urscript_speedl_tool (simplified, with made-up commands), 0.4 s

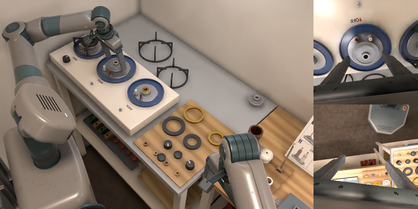R 174 861 378, 0 100 0, -44 0 90, 128. L -186 1030 1123, 12 99 12, -68 0 74, 101. Base. Camera 1135, 0 77 64, 100 0 0

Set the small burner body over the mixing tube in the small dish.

right: speedl(in_tool([0.000, 0.001, 0.000, 0.00, 0.00, 0.00]), a=5)
right: rq_move(0)
left: speedl(in_tool([-0.116, -0.169, -0.038, 0.02, -0.12, 0.05]), a=5)
left: rq_move(54)
set_base([0.000, 0.000, 0.000])
